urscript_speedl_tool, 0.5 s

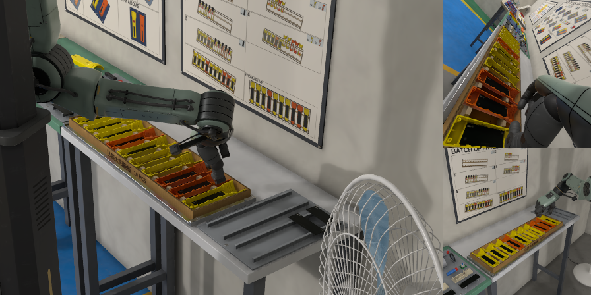R 5 818 1450, 25 96 14, -30 -6 95, 16, tips 23 32 129, 23 80 130, 8 52 89, -13 48 80. Base. Camera 870, 1 46 89, 100 -2 0

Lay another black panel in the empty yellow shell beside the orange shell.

speedl(in_tool([-0.158, -0.200, 0.036, 0.23, 0.16, 1.20]), a=5)
rq_move(220)
set_thumb([0.000, 0.000, 0.000])
set_index([0.000, 0.000, 0.000])
set_middle([0.000, 0.000, 0.000])
set_ring([0.000, 0.000, 0.000])
set_base([0.000, 0.000, 0.000])
